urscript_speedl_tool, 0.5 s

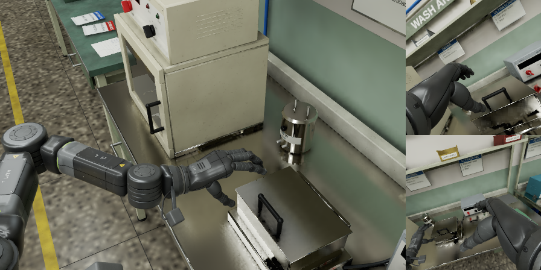R 27 407 199, 10 64 76, 99 -8 -6, 96, tips 15 -12 123, 21 106 124, 4 106 125, -13 107 122, -28 104 102. L 61 656 584, 67 73 17, -66 68 -32, 86, tips 15 4 124, 21 -98 126, 4 -98 125, -12 -98 122, -28 -98 106. Camera 907, -3 65 76, 100 5 0

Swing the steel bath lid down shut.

halt
